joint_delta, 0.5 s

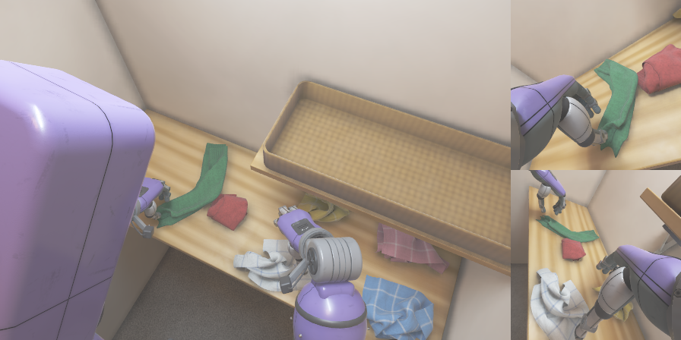R joints 23 20 -6 128 44 -97 -21, 380 -131 963, 0 0 -100, 65 76 0, 96, tips 15 -12 123, 21 106 124, 4 107 125, -13 107 122. L joints 1 32 -15 129 0 -72 42, 362 221 865, 6 2 -100, -98 -16 -7, 31, tips 15 -23 125, 21 -69 125, 4 -70 125, -12 -70 122. Torso joints 505. Base. Camera 132 -212 1748, 42 26 -87, 44 -90 -5

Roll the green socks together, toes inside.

R501500500501500499501500t500500500i500500500m500500500r500500500 L499423612480656480209499t500500499i500500500m500501500r500500500 B500500500
